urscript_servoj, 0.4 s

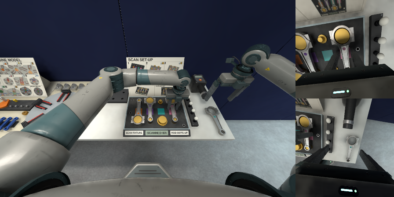R joints 63 67 -52 116 -94 106 -135, 505 -418 154, 0 0 -100, 0 -100 0, 128. L joints 79 -6 -93 82 79 -87 -91, 529 -177 25, 0 0 -100, 0 -100 0, 46. Torso joints 700. Base. Head 0 50. Camera 133 -3 601, 64 0 -77, 0 -100 0
servoj([1.0965, 1.1686, -0.9076, 2.0316, -1.6395, 1.8465, -2.3489]) # right
rq_move(0) # right
servoj([1.3765, -0.1090, -1.6233, 1.4252, 1.3808, -1.5113, -1.5957]) # left
rq_move(163) # left
set_torso([0.700])
set_base([0.000, 0.000, 0.0000])
set_head([0.0014, 0.8711])

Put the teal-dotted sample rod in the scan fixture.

servoj([1.0832, 1.1793, -0.9092, 2.0335, -1.6444, 1.8324, -2.3576]) # right
rq_move(80) # right
servoj([1.3866, -0.1087, -1.6184, 1.4342, 1.3848, -1.5196, -1.5887]) # left
set_base([0.000, 0.000, 0.0003])
set_head([-0.0013, 0.8716])
